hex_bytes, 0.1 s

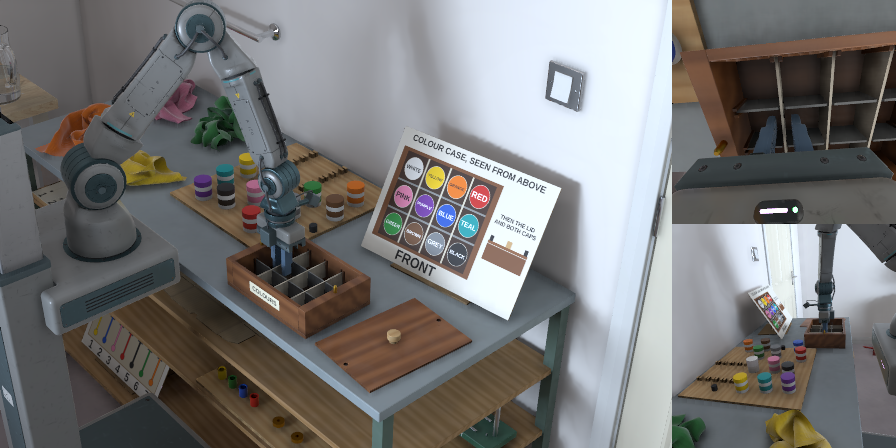R -117 1282 1889, 0 100 0, 67 0 -74, 20. Base. Camera 2108, 0 53 85, 100 0 0

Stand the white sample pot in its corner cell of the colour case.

8197D1732800800800D10800800800
